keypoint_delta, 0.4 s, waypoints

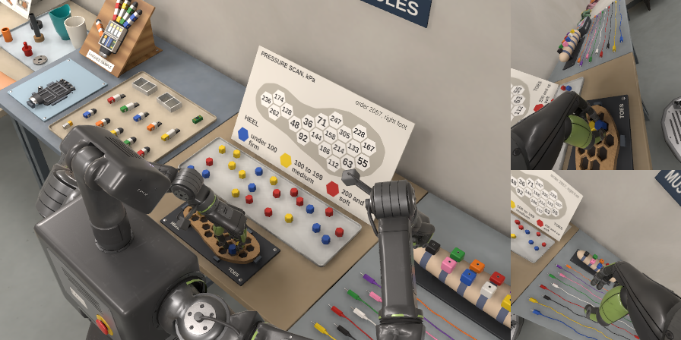R 230 1014 769, -15 98 -11, 70 18 69, 38, tips 15 21 124, 24 73 125, 6 73 125, -10 40 66, -21 39 59. L -115 1325 1027, 0 100 -1, -97 0 23, 7, tips 16 -32 125, 15 -63 126, 6 -44 69, -10 -41 61, -21 -40 55. Base. Camera 1373, -3 71 70, 100 4 0

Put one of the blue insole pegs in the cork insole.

R500500500502500503496499497t500500500i500501500m500500500r500500500l500500500 L500506500507500498494500501t501494499i501505498m500500500r500500501l500500500 B500500500
